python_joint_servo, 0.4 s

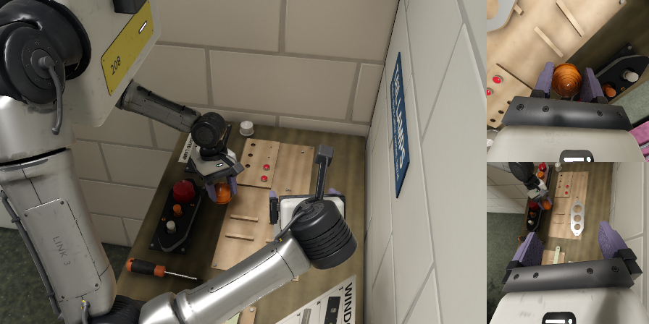R joints 20 30 -27 110 -91 86 -61, 407 -102 379, -21 80 -56, 97 25 -1, 94. L joints -36 2 -7 111 15 -60 -51, 191 146 90, 23 -30 -93, -79 -62 1, 46. Torso joints 692. Camera 423 -656 1010, -15 70 -70, 98 20 -1
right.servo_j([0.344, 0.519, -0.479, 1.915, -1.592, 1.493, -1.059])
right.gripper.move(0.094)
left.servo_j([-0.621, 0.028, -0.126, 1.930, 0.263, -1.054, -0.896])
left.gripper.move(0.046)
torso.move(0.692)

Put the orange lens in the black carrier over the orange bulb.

left.servo_j([-0.775, 0.131, -0.271, 1.982, 0.310, -0.962, -1.080])
left.gripper.move(0.036)
